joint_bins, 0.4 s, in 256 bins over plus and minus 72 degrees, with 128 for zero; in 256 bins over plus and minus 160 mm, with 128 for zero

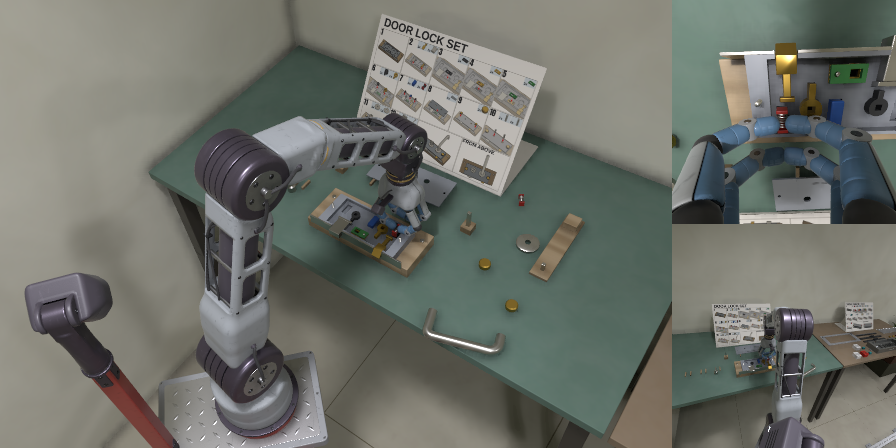R joints 56 11 113 0 58 -99, 571 -372 52, -1 2 -100, 74 68 1, 5, tips 18 -11 131, 18 10 132, -18 6 129, -18 -6 129. Torso joints 186. Base. Camera -295 -185 1143, 64 -3 -77, -17 -98 -10

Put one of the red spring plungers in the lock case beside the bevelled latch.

128 128 128 128 127 128 0 128 128 128 128 128 128 128 128 128 128 128 128 128 128 128 128
